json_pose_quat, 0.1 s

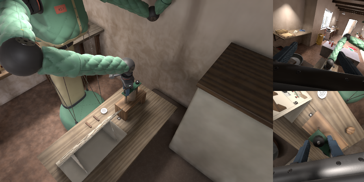R 656 -41 253, 0 -1 -100, -84 55 0, 48. L 702 409 856, 41 -91 -7, -91 -42 0, 110. Camera 1096 -593 1084, -35 54 -76, 79 60 6
{"right": {"position": [0.656, -0.041, 0.253], "rotation": [0.003, 0.476, -0.879, 0.001], "gripper": 0.048}, "left": {"position": [0.702, 0.409, 0.856], "rotation": [0.367, 0.615, -0.397, 0.574], "gripper": 0.110}}

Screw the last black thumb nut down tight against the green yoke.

{"right": {"position": [0.656, -0.040, 0.253], "gripper": 0.008}, "left": {"position": [0.702, 0.409, 0.855], "rotation": [0.368, 0.614, -0.397, 0.575]}}
